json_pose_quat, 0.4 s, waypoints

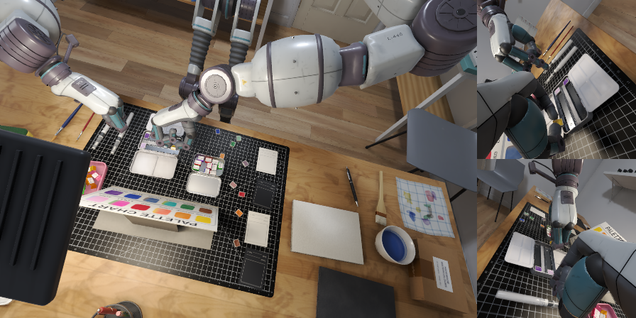R 617 -141 63, 5 20 -98, 24 95 21, 0, tips 29 55 100, 26 60 154, 8 54 93. L 629 17 44, 39 8 -92, -16 99 2, 0, tips 24 -43 134, 27 -71 136, 9 -56 79. Base. Camera 948 177 654, -49 5 -87, -21 96 17
{"right": {"position": [0.617, -0.141, 0.063], "rotation": [0.013, 0.123, 0.987, 0.103], "gripper": 0.000, "thumb": [0.029, 0.055, 0.100], "index": [0.026, 0.060, 0.154], "middle": [0.008, 0.054, 0.093]}, "left": {"position": [0.629, 0.017, 0.044], "rotation": [0.201, -0.077, 0.976, 0.025], "gripper": 0.000, "thumb": [0.024, -0.043, 0.134], "index": [0.027, -0.071, 0.136], "middle": [0.009, -0.056, 0.079]}, "base": [0.000, 0.000, 0.000]}

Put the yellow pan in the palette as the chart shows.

{"right": {"position": [0.617, -0.141, 0.064], "index": [0.026, 0.059, 0.154], "middle": [0.008, 0.054, 0.094]}, "left": {"position": [0.629, 0.016, 0.034], "rotation": [0.201, -0.078, 0.976, 0.024], "thumb": [0.025, -0.048, 0.131], "index": [0.028, -0.067, 0.134]}}
